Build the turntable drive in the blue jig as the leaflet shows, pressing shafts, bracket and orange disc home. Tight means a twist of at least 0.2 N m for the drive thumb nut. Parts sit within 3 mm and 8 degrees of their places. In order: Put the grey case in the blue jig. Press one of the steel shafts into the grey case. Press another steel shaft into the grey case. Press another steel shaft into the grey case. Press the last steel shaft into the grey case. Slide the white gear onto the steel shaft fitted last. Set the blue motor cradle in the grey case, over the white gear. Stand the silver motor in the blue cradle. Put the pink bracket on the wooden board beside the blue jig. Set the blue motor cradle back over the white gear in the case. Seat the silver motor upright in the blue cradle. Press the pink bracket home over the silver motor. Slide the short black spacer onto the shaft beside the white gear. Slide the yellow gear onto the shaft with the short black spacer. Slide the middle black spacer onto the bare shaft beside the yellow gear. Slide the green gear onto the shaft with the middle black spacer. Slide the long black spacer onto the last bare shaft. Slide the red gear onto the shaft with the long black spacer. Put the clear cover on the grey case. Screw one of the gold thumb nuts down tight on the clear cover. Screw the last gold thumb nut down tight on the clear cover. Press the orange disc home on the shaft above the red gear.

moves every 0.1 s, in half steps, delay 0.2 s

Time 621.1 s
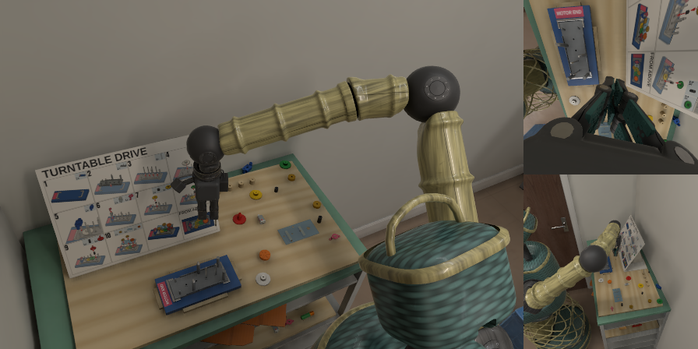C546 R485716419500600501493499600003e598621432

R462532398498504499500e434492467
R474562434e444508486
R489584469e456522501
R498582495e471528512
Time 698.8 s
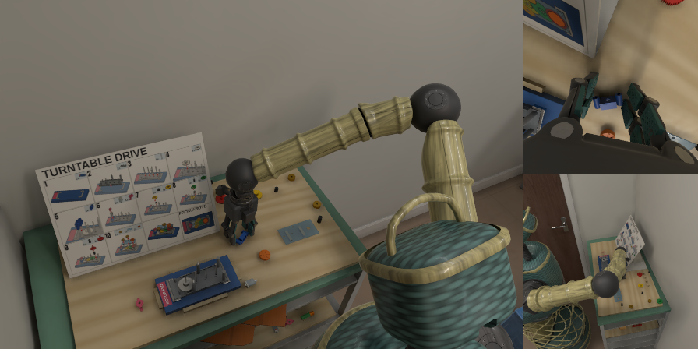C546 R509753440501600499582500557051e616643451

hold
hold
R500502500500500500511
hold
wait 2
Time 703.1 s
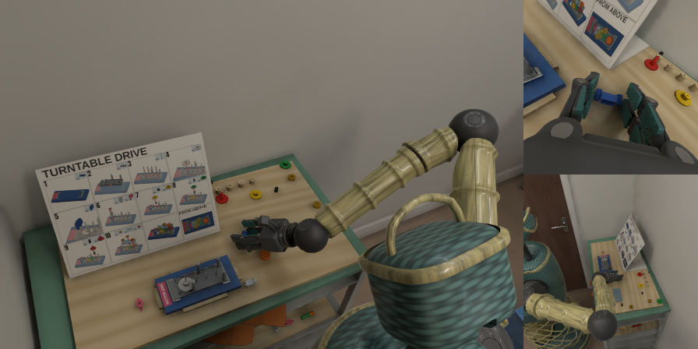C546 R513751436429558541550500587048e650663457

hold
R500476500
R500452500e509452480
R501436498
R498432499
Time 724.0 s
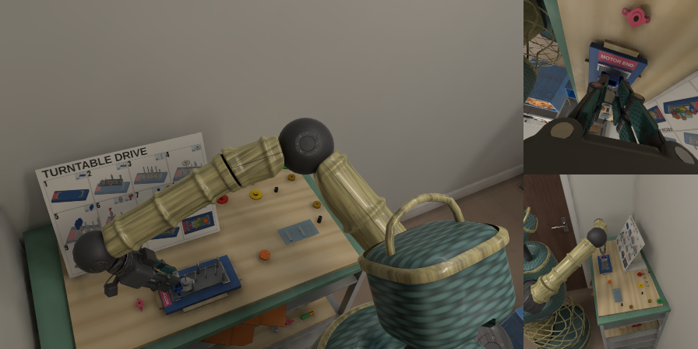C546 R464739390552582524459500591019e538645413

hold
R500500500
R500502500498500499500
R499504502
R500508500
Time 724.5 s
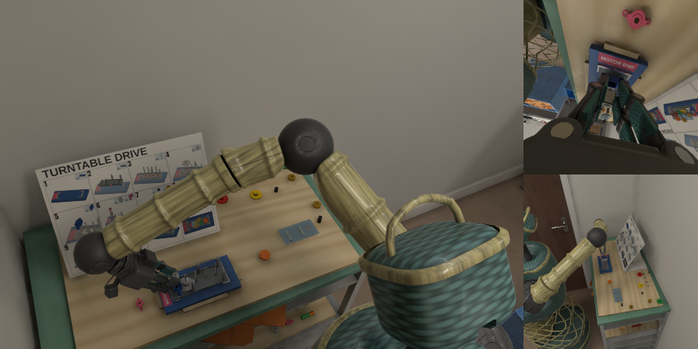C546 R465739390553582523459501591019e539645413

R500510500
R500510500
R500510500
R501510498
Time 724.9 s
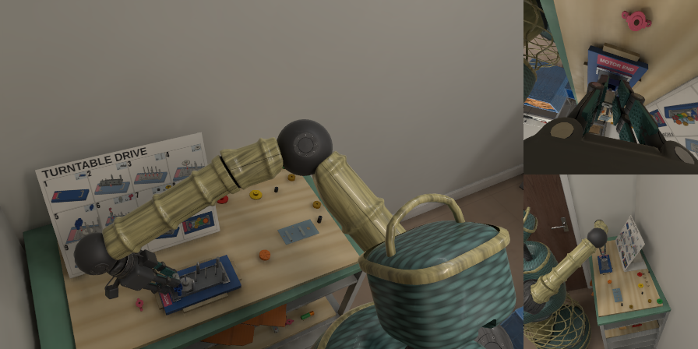C546 R464741390553582523459501591019e538646413

R501510498
R500510500
R500510500
R500510500
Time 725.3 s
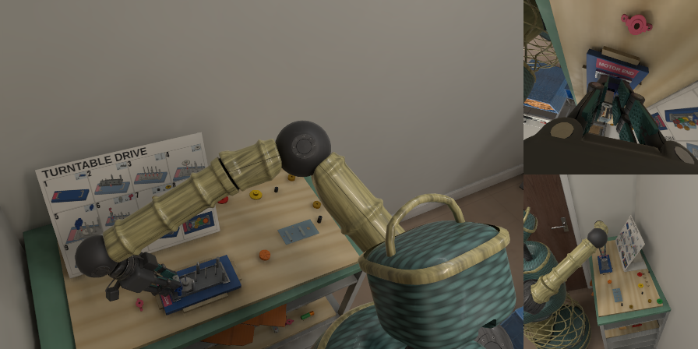C546 R464744390553582523459501591019e537647413

R500508500e497510505
R500506500
hold
hold
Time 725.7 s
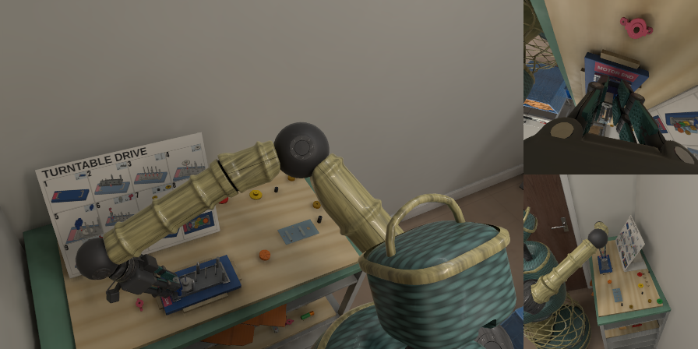C546 R464745390553582523459501591019e537648414

hold
R502498501500500500507
hold
hold
hold
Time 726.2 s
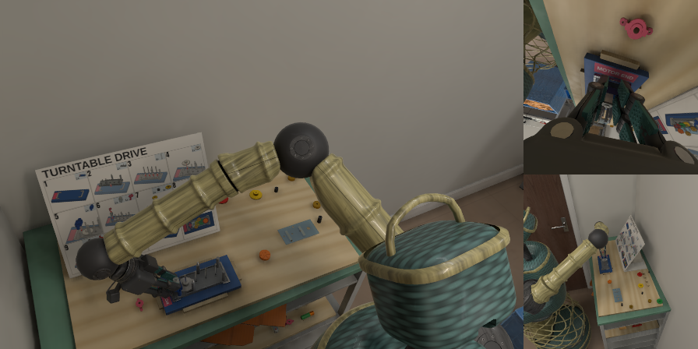C546 R465745390553582523459501591019e537648414

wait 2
R498500499501500498514
R500498500500500500500
R503488499496500507500
R507478504491500518500
R512482507486500531500e570480556
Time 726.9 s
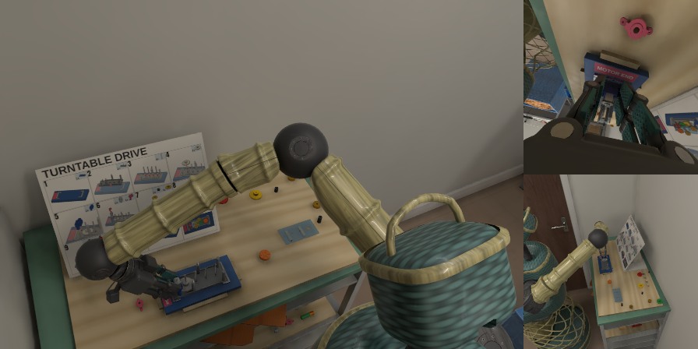C546 R464745390552582523459501591033e538647415

R517488507482500542500e594484575
R517492507479500548500e606492582
R517492507477502547500e607500580
R516492504479500543500e602508573
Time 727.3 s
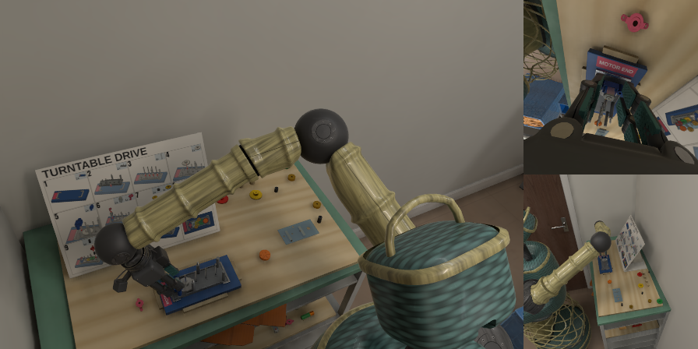C546 R467742391530594514458500591033e556644428

R513492505482500538500e590514562
R508494502488500523500
hold
hold
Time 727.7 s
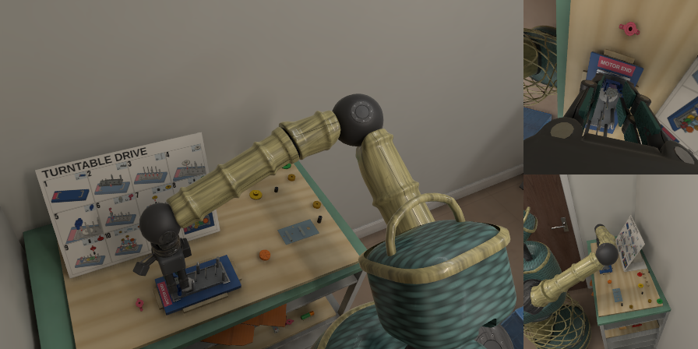C546 R470740392500600500458500591033e573646440

hold
R499508502500502500493
R496514503
R496514500
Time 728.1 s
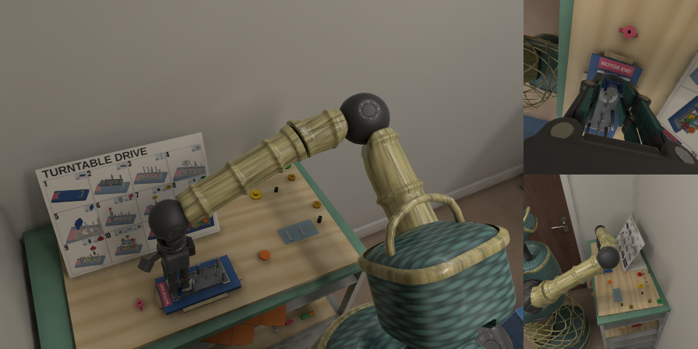C546 R470740392500600500459500591033e574646441

R498510499
R502506501
hold
hold
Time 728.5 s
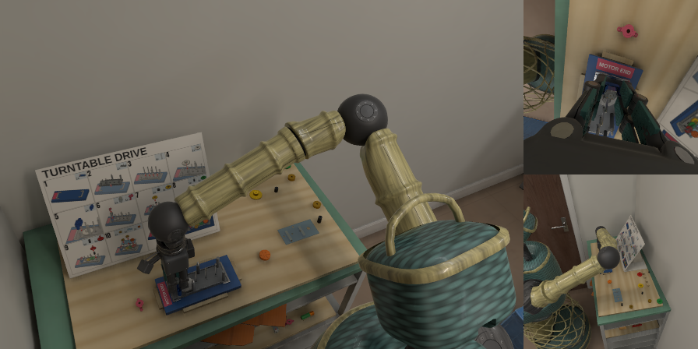C546 R470743393500600500459500591026e573647441

R498498499500500500487
hold
R500500500
hold
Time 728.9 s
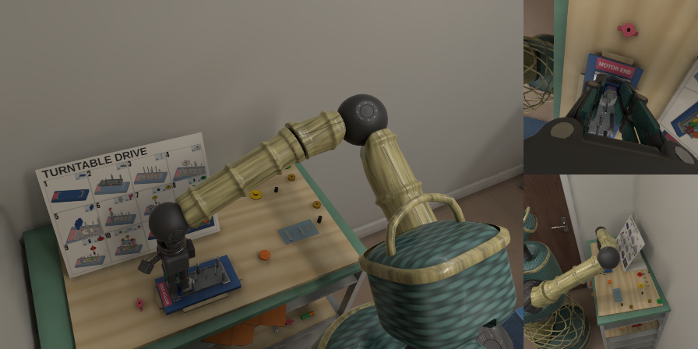C546 R470743393500600500459500591018e573647441

hold
R501500498500500500494
hold
hold
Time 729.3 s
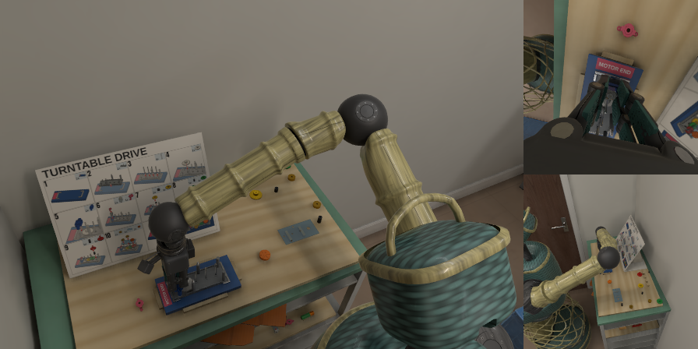C546 R470743393500600500459500591018e573647441

R500500500
hold
R500498500
R500494500
R500488500
R500486500
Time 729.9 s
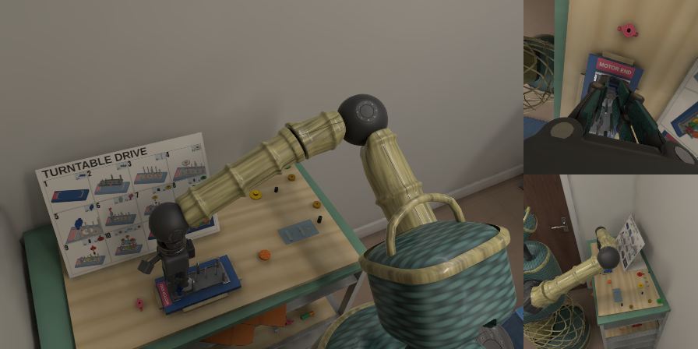C546 R470743393500600500459500591018e573646441

R500482500
R500476500e507494499
R500468500e507492499
R500468500e508490498
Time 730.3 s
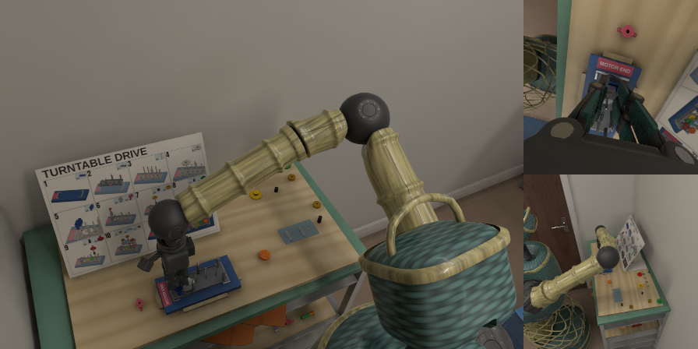C546 R470738393500600500459500591018e574645440

R498478499
hold
hold
hold
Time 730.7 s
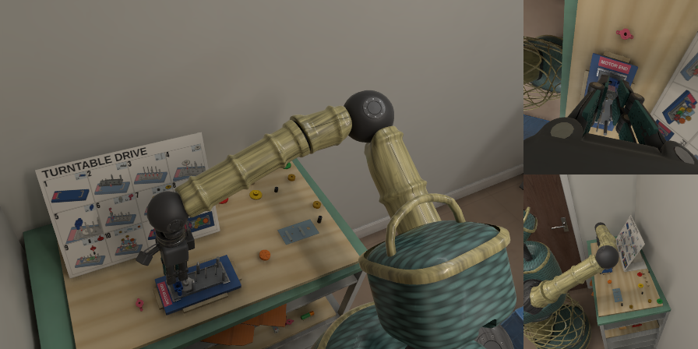C546 R470734393500600500459500591018e575643440

R500500500500524500500
R500500500500550500500e500476484
R501498498500566500500
R501500498500572500500e497464476
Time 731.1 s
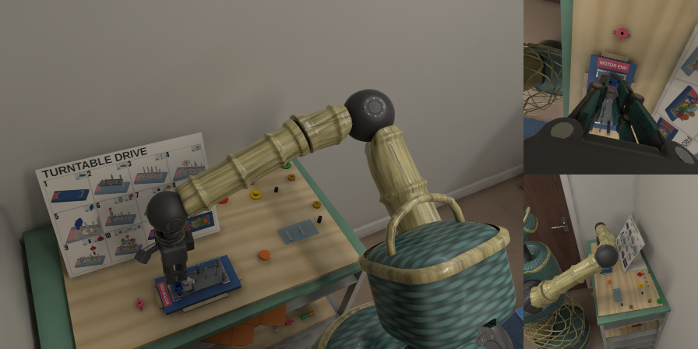C546 R470734393500600500482500598018e575641438

R502500501503576499500e496462473
R500500500501576498500
R500500500500576500500e497460467
R502498501500576500500
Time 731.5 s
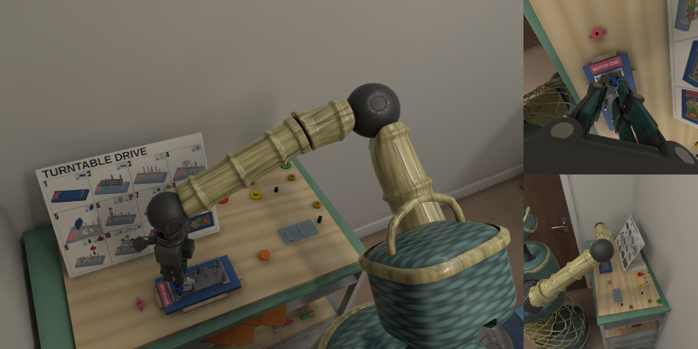C546 R470734393501600500531500595018e574632432

R502500501500576500500e497460464
R500500500500576500500e495462463
R500500500502576501500e493460458
R500498500502576501500
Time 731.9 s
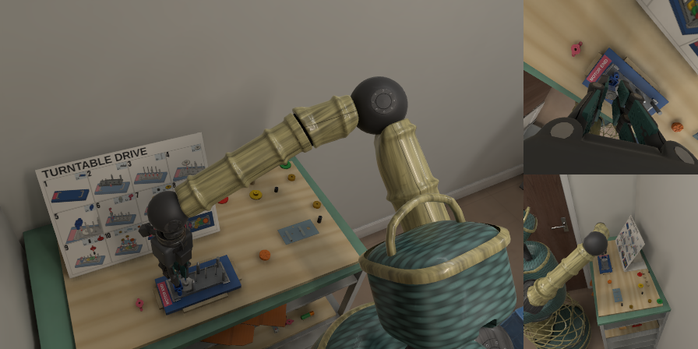C546 R470734393500600500581500558018e573624424

R500498500500578500500e491462452
R500500500500578500500
R501500503500576500500e488464450
R502498501500576500500
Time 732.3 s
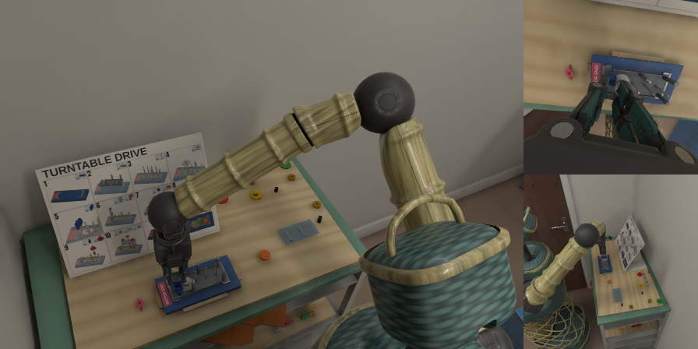C546 R470734393500600500599500512018e571615413

R500498500500576500500e486466445
R500500500502576501500e485470444
R500500500502576501500
R502500501500576500500
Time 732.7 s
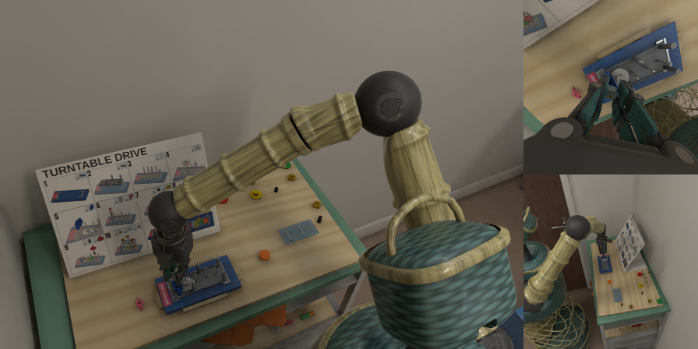C546 R470734393500600500590500456018e568608402

R500500500500576500500e483476439
R500502500500574500500e484482446
R502510501500554500500e486494475
R500518500500532500500e491508504
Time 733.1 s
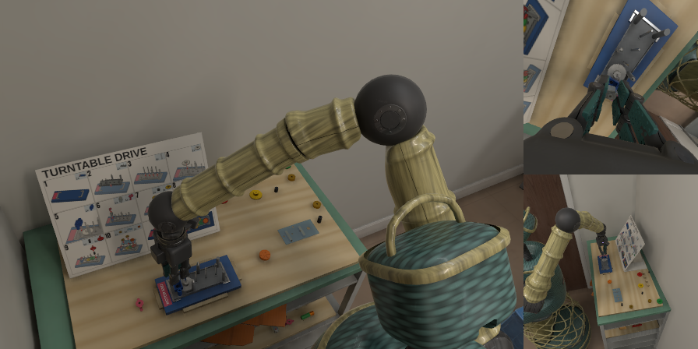C546 R470734393500600500548500412018e565602389

R499514502500514500500e495510513
R500506500e499504506
Re502500501
hold
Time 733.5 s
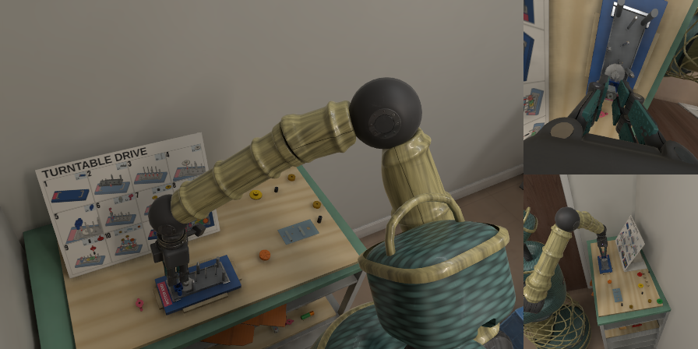C546 R470737393500600500540500408018e564604390

hold
R501500498499500502500
R502502496
R501502498501500503500
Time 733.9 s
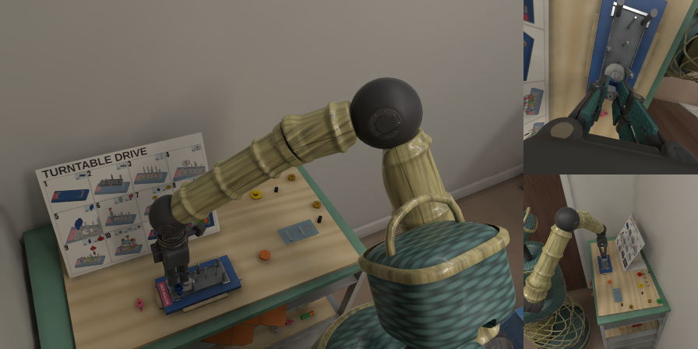C546 R470737392499600500540500408018e564604390

R500502500
R501506498
R501510498
R500512500
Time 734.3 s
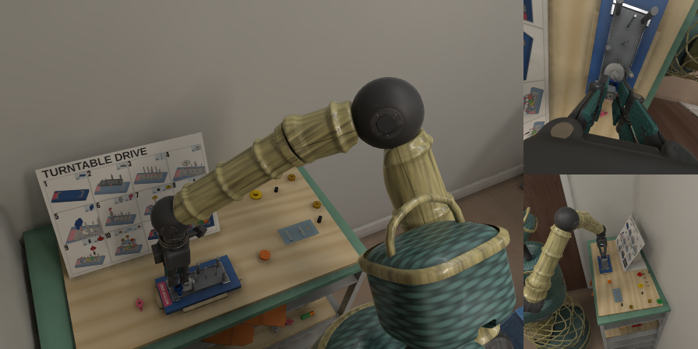C546 R470738392498600500540501408018e564603389

R500510500
R500510500
R500510500e498506512
R500510500e499510520
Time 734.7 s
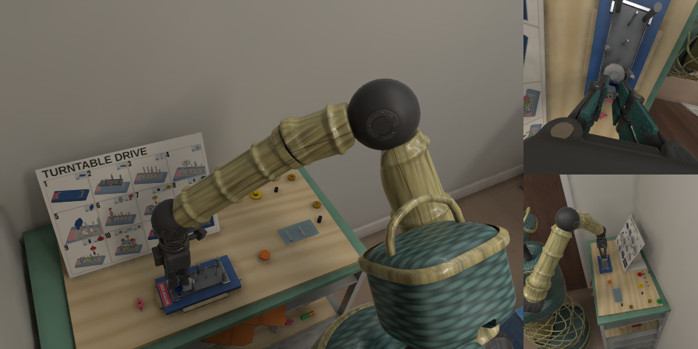C546 R470740392498600500540501408018e563604389

R500500500e499500497
hold
hold
hold
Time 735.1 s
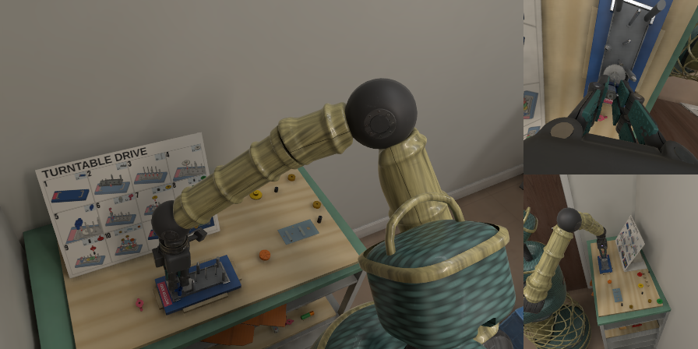C546 R470741392498600500540501408018e562605390

hold
hold
hold
hold
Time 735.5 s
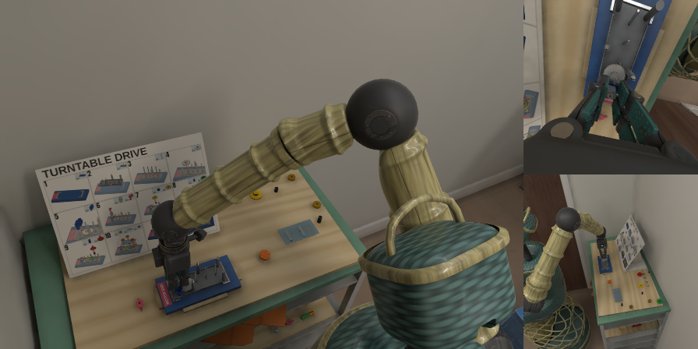C546 R470741392498600500540501408018e562605390

R500502500e504506518
R500506500e504510522
R502510501e499508511
R501510498e496504503
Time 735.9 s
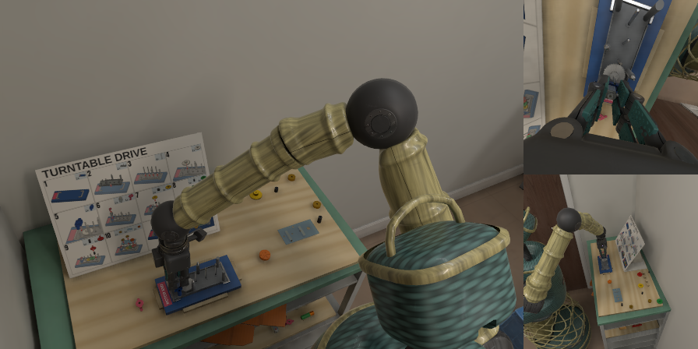C546 R470742392498600500540501408018e563606393

R499508497e496502500
Re496502500
R500500500
hold
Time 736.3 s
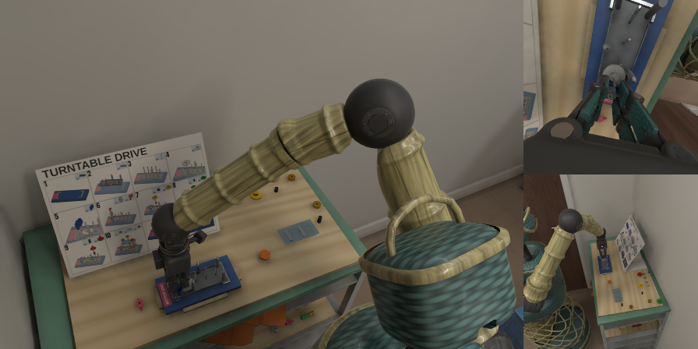C546 R470743392498600500540501408018e562606393

hold
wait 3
R500500500500500500510
hold
hold
